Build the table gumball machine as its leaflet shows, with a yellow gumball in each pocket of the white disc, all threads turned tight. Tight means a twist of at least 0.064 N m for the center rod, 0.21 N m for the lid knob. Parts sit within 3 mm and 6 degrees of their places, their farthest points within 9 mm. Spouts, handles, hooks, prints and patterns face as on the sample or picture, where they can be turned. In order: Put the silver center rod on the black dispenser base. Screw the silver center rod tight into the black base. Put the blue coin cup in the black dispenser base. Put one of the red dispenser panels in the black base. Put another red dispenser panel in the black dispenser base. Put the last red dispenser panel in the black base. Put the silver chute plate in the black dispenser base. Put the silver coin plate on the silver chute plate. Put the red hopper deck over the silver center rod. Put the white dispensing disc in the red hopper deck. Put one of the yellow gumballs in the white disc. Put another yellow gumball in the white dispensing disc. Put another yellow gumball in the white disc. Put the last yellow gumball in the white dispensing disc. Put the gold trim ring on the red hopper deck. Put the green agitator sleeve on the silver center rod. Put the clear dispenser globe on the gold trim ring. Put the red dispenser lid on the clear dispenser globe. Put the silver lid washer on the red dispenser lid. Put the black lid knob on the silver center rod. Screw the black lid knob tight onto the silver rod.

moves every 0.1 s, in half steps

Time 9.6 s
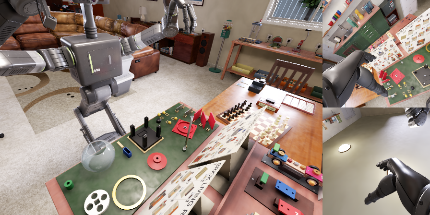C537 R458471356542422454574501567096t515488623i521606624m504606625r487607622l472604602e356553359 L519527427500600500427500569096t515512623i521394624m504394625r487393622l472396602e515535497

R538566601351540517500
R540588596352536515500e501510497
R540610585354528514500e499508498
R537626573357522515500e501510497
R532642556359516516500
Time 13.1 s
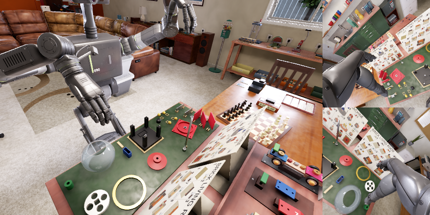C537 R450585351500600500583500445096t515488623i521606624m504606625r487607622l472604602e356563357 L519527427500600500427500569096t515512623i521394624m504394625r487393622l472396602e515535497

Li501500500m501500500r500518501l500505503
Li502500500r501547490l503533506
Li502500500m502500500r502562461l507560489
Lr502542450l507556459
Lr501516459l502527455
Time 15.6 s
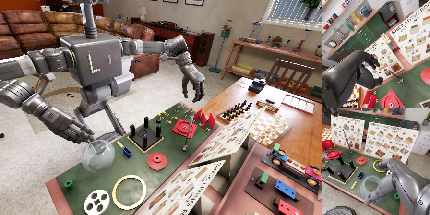C537 R429610357534584542578500438096t515488623i521606624m504606625r487607622l472604602e318574373 L539590386506599490430511570032t515477624i524430625m506429625r490460566l478461560e521563486

L522580458495502498500
L516564471
L509552481497500497500
L505532491
L502520499e500502500
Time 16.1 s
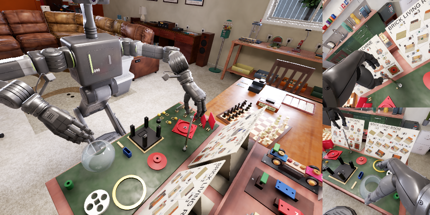C537 R429610357534584542578500438096t515488623i521606624m504606625r487607622l472604602e318574373 L542603379508599488430514570032t515477624i524430625m506429625r490460566l478461560e519572481

Le500498500
L502500504
hold
hold
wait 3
L500494504
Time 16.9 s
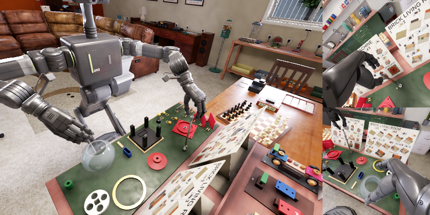C537 R429610357534584543578500438096t515488623i521606624m504606625r487607622l472604602e318574373 L542604379508599488430514570032t515477624i524430625m506429625r490460566l478461560e519572481

L500494506
hold
hold
hold
L499504503t500496500i500504500m500505500
L499510503t500495500
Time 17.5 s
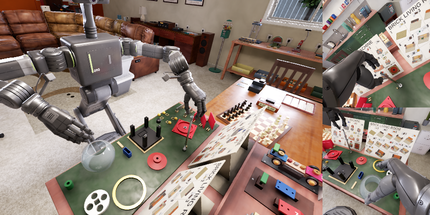C537 R429610357534584543578500438096t515488623i521606624m504606625r487607622l472604602e318574373 L542604380508599488430514570030t515476624i524430625m506430625r490460566l478461560e520571482

L499522503t500495500i500504500m500505500
L501530502t500496500i500504500m500505500
L499536503t500496500i500504500m500505500
L499534503t500496500i500504500m500505500
L499526503t500496500i500505500m500505500
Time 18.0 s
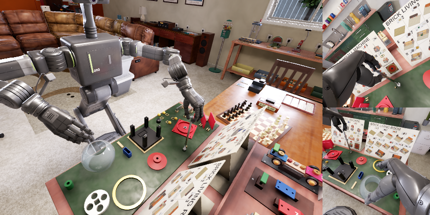C537 R429610357534584543578500438096t515488623i521606624m504606625r487607622l472604602e318574373 L542610379508599488430514570017t515469624i524437625m506438625r490460566l478461560e520575482

L501518502t500496500i500504500m500505500
Lt499496500i500505500m500505500
Lt499496500i500505500m500505500
L500498504t500495500i500505500m500505500
Lt500497500i500505500m500502500
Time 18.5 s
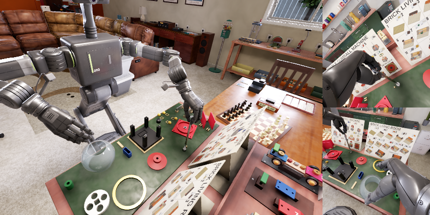C537 R429610357534584543578500438096t515488623i521606624m504606625r487607622l472604602e318574373 L542614379508599488430514570003t515464625i524444626m506446626r490460566l478461560e520577482

Lt500499500m500502499
Lt500494498i499502499m500503498r500500499
Lt501490496i498503498m500505497r500500497l501500498
hold
Lt501492497r500500497l501499497
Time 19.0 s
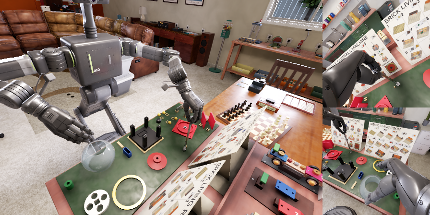C537 R429610357534584543578500438096t515488623i521606624m504606625r487607622l472604602e318574373 L542614379508599488430514570001t515462624i523445625m506447625r490460564l479461558e520577482

L499494503r500500497
L499490503t500493498r500500497l501500498
L499484503r500500497l500500498
L499476503
L493470503m500503499r500499497l500500498
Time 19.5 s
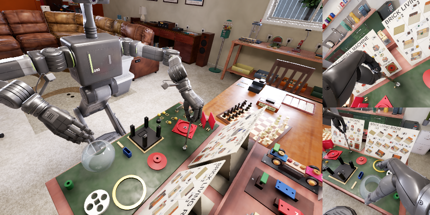C537 R429610357534584543578500438096t515488623i521606624m504606625r487607622l472604602e318574373 L542612379508599488430514570001t516462624i523445625m506447625r490460560l479460554e520576482

L484466504
L469468509t499491497i499505498m500504498r500499498l500499498e502478504
L451470512t499490497r500499498
L432472518500498500500t499489497i499506498m499505498
L413478521r500499499l500499499
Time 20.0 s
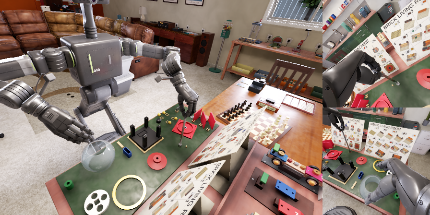C537 R429610357534584543578500438096t515488623i521606624m504606625r487607622l472604602e318574373 L533605381508599488430514570001t515462624i523445625m506447625r490458557l478459552e520572483

L402480526r500499499l500499499
L395484529t501489496i499505498m500505497e498488496
L393482534501498502500e495482493
L392482541501498502500e493480490
L399480543
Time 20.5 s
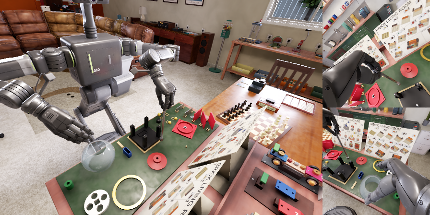C537 R429609357534584543578500438096t515488623i521606624m504606625r487607622l472604602e318574373 L510602387508599488429514569000t516461624i524445625m506447625r490458556l478458551e520569483

L408488545
L425490543
L440498538
L457506531501498502500
L473512522
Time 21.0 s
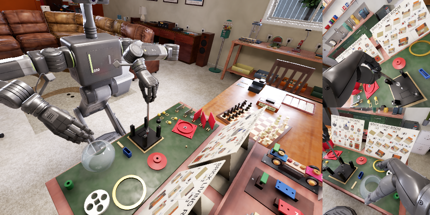C537 R429609357534584543578500438096t515488623i521606624m504606625r487607622l472604602e318574373 L490600397508599488429514569000t516461624i524445625m506447625r490458556l478458551e519568481

L485512515
L495512509
L500508504
hold
hold
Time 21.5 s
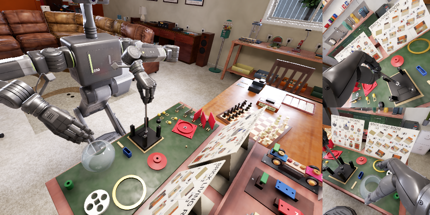C537 R429610357534584543578500438096t515488623i521606624m504606625r487607622l472604602e318574373 L488603398507599488428514568000t516461624i524445625m506447625r490458556l478458551e519570481

hold
L499498503
L496500502
L494502502
L494504502e499494498
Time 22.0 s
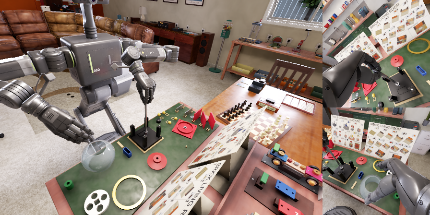C537 R429610357534584542578500438096t515488623i521606624m504606625r487607622l472604602e318574373 L488604398507599488428514568000t516461624i524445625m506447625r490458556l478458551e519570480

L497506503
L499506503
L502506504
L502508504
L502508504
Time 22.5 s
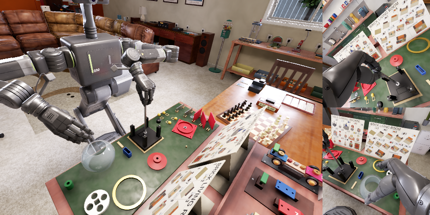C537 R429610357534584542578500438096t515488623i521606624m504606625r487607622l472604602e318574373 L487606398507599488428514568000t516461624i524445625m506447625r490458556l478458551e519570480

L501508502
L501496502
L501496502
hold
hold
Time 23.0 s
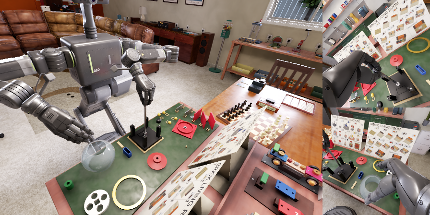C537 R429610357534584542578500438096t515488623i521606624m504606625r487607622l472604602e318574373 L487606398507599488428514568000t516461624i524445625m506448625r490458556l478458551e519570480

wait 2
L500494504
L502490504
L503490503
L506494504
hold
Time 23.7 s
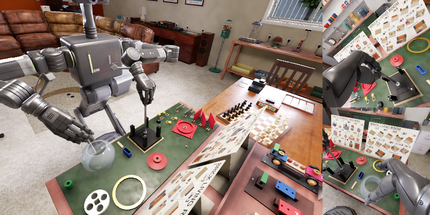C537 R429610357534584542578500438096t515488623i521606624m504606625r487607622l472604602e318574373 L488605398507599488428514568000t516461624i524445625m506448625r490458556l478458551e519570481

hold
hold
hold
L501500502
L499504503
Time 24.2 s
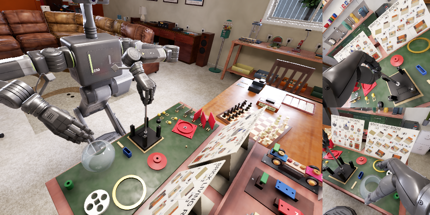C537 R429610357534584542578500438096t515488623i521606624m504606625r487607622l472604602e318574373 L488605399507599488428514568000t516461624i524445625m506448625r490458556l478458551e519570481

L500508504
L500508504
L502508504
L499508503
L499508503
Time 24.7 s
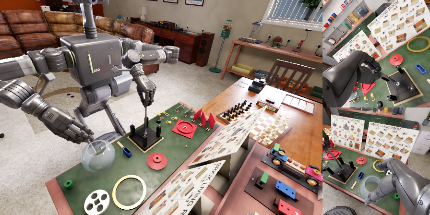C537 R429610357534584542578500438096t515488623i521606624m504606625r487607622l472604602e318574373 L488608399507599488428514568000t516461624i524445625m506448625r490458556l478458551e519571481

L499506503t499490497r499499500
L500496504
hold
Li498507497m500505498
hold
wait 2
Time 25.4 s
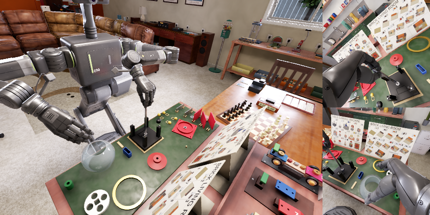C537 R429610357534584543578500438096t515488623i521606624m504606625r487607622l472604602e318574373 L488608399507599488428514568000t516460624i524444625m506448625r490457556l478458551e519572481

L500496500506508504500t499489495i498509497m499506497
L501496497514514507500t499487495i498510497
L501496497517518510500m499507497
L501496497516518508500t499486495m500505498
L500496500511526506500t500486495
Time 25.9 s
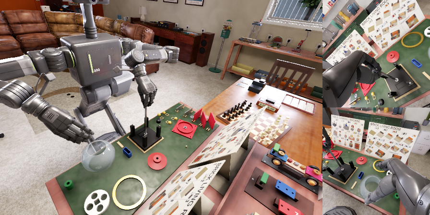C537 R429610357534584542578500438096t515488623i521606624m504606625r487607622l472604602e318574373 L488608398501600498435502576000t516460624i524446625m505450624r490457556l478458551e519571481

L500496500505540502500t501486494i498507497m500505497
L501498502501568502500
L499498503500594500500
L499498503498606501500e518520549
L499496503498606501500
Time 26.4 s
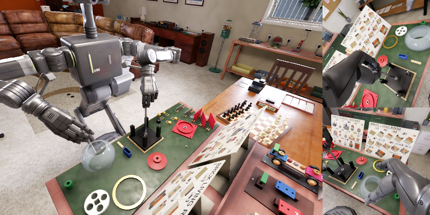C537 R429609357534584542578500438096t515488623i521606624m504606625r487607622l472604602e318574373 L488608398500600501490499599000t516460624i524446625m506451624r490457556l478458551e523575490

L501496502498604501500
L500496500498606501500
L498498501498608501500
L498496501500612500500
L498496501499614498500
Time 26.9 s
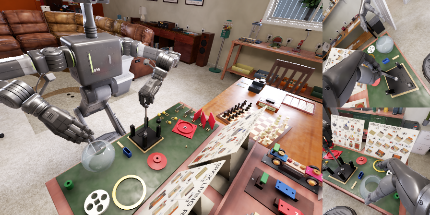C537 R429610357534584542578500438096t515488623i521606624m504606625r487607622l472604602e318574373 L489608398500600500571500571000t518460623i524446625m506452623r490457556l478458551e521580486

L498496501499616498500
L496496502500616500500
L496498502500618500500e434462400
L494498502502616499500e427434405
L494498502501612497500e420424414
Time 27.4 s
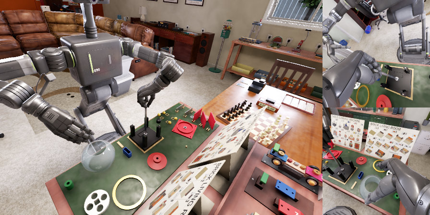C537 R429610357534584542578500438096t515488623i521606624m504606625r487607622l472604602e318574373 L489609398499600499598501482000t518460624i524446625m506453622r490457556l478458551e508575464

L497496503501588497500e428436433
L497494503501552497500
hold
L498496505
hold
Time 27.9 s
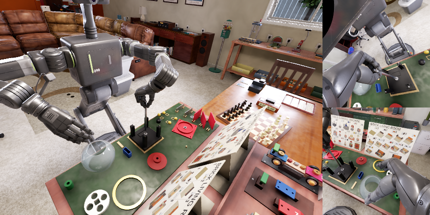C537 R429610357534584543578500438096t515488623i521606624m504606625r487607622l472604602e318574373 L489609397499600500583500445000t518460624i524446625m506453623r490457556l478458551e499567456

L499496503500500500500
hold
hold
hold
L498496505501498497500t498486495
L496496506501494497500t498489497i498506498m500500499r500500501l500500501
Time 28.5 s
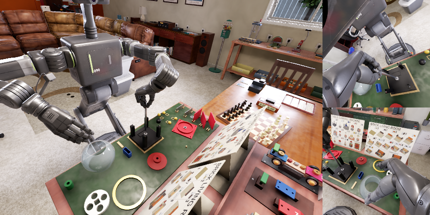C537 R429610357534584542578500438096t515488623i521606624m504606625r487607622l472604602e318574373 L489609397499600499584501445000t518460623i524446625m506453623r490457556l478458551e499567456

L496496506501484497500t497497499i499500499m501494501r500502504l500500503
L496498506501468497500t497505500i500495500m501488502r501503508l501502504
L496498506501434497500t497507500i500494500m501488503r500501505l501502506
L499498507502402499500t497506500i500495500m500489502r500500502l501502505e576504583
L503498507500382500500t498504500m500496501r500500502l501501504
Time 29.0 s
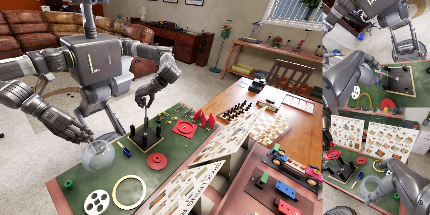C537 R428610357534584543578500438096t515488623i521606624m504606625r487607622l472604602e318574373 L488609397501600499596499473010t516466624i524440625m507441625r490459563l478460557e509568465

L506498508500378500500t499501500i500499500m500499500r500501503l500500502e575490612
L503498507500376500500m500501500r500500502l500500501e561478609
L500498506500378500500t500499500r500500502e545462601
L496498506498388501500r500500501e526444582
L498498505498398501500
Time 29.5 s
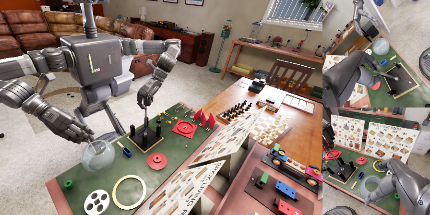C537 R429609357534584542578500438096t515488623i521606624m504606625r487607622l472604602e318574373 L488608398501600501574499567014t515468624i524439625m506439625r490460566l478461560e522561489

L498498505498406501500e493416540
L500498504498412501500
L500498504498416501500
L499498503500418500500
L499498503500416500500e471458473
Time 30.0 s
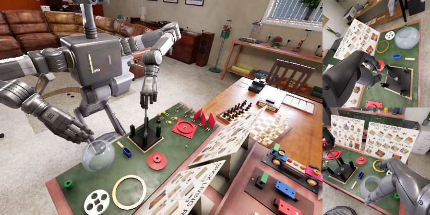C537 R429609357534584542578500438096t515488623i521606624m504606625r487607622l472604602e318575373 L488609398500600500501500600013t515467624i524439625m506439625r490460566l478461560e517542494

L501498502500412500500e485496465
L500498500498404501500e481504449
L500498500498390501500
L499496498498382501500
L497496499500378500500e428478407
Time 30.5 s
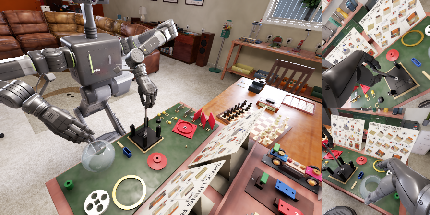C537 R429610357534584542578500438096t515488623i521606624m504606625r487607622l472604602e318574373 L488609398500600500433500574013t515467624i524439625m506439625r490460566l478461560e510539481

L498498501500378500500
L499498503502376499500
L501500502500376500500
L498500501501376502500e458570420
L501500502501378502500e470590430
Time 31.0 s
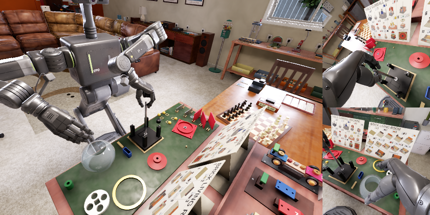C537 R428610357534584542578500438096t515488623i521606624m504606625r487607622l472604602e318574373 L488608397500600499404500470013t515467624i524439625m506439625r490460566l478461560e495543460

L502502504503380501500e454554441
L502500506503380501500e429502450
L500498504500380500500e422482459
L498496501497408499500e440490471
L500494500497452499500
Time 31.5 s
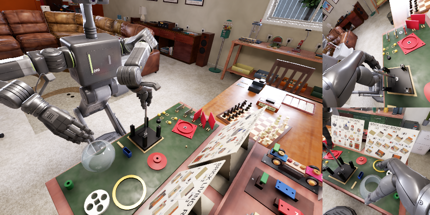C537 R429610357534584542578500438096t515488623i521606624m504606625r487607622l472604602e318574373 L488609398500600501465501406013t515467624i524439625m506439625r490460566l478461560e482548449

hold
hold
hold
hold
hold
L499500503
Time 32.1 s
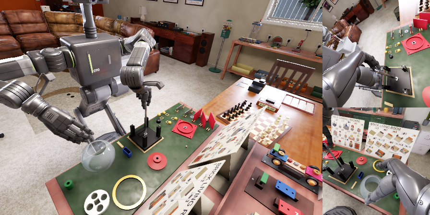C537 R429610357534584543578500438096t515488623i521606624m504606625r487607622l472604602e318574373 L488608397500600500476500403013t515467624i524439625m506439625r490460566l478461560e481548449

hold
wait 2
Lt500497500i500503500m500503500
L500498504500502500500t500496500i500504500m500505500
L500498504500504500500t500496500i500505500m500505500
L500498504500506500500t500496500i500505500m500505500
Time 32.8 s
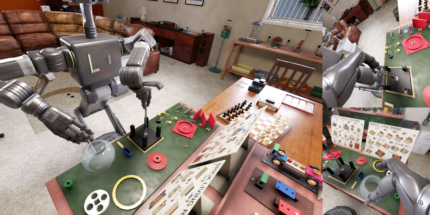C537 R429610357534584543578500438096t515488623i521606624m504606625r487607622l472604602e318574373 L488609398500600500475500403005t515464624i524443625m506444625r490460566l478461560e481548449

L501498502500508500500t500496500i500505500m500505500
L501498502500516500500t501500500i500501500m500503500e505504502
L500500504500554500500t501495499i499502499m500501499r500500499l500500499e530504514
L500500504501592502500t501491497i498505498m500503498r500500497l501500497e554506529
L497498503501618502500t501489496i498506498m500503498e568514537
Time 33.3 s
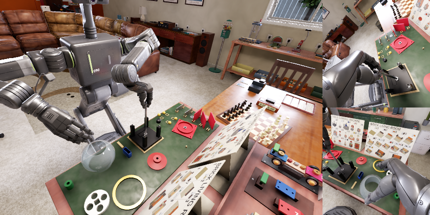C537 R428610357534584543578500438096t515488623i521606624m504606625r487607622l472604602e318574373 L488609398500600501436500423001t516462624i524444626m506448625r490460564l479461558e487548452

L499498503498622501500t501488495i498507497m499503498r500500497l501499497e573516545
L499498503497624499500t501488495i498509496m499504497r500500497l501500497e560482555
L500496504497622499500t500488495r500500497l500500498
L500496504499622498500t500488496m500503499r500500497l500500498e554464573
L500496504500622500500r500499497l500500498
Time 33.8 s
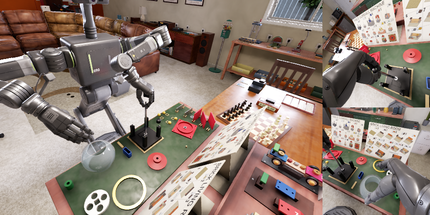C537 R429609357534584542578500438096t515488623i521606624m504606625r487607622l472604602e318574373 L487609398500600500401500516000t515460623i523444625m506448624r490460560l479460554e503545466

L502496504500622500500e564496586
L502496504500624500500t500490497i499508498r500499498l500499498
L501496502500624500500t500492497i499507498m500502499r500499498e562524591
L499498503500620500500t499492497m500501500
L499498503500610500500r499499499l500499499
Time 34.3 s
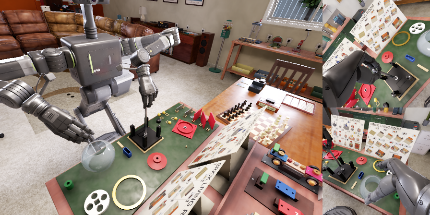C537 R429610357534584542578500438096t515488623i521606624m504606625r487607622l472604602e318575373 L488609398500600501462499593000t515460624i524445625m506448625r490458557l478459552e518548487

L501498502498602501500t499491497m500502499r499499499e531540548
L500498500498594501500
L498498501498590501500e516538517
L499498503500586500500t500489496i498507498m500503499r500499500
L498498501500588500500t501487495i498507497
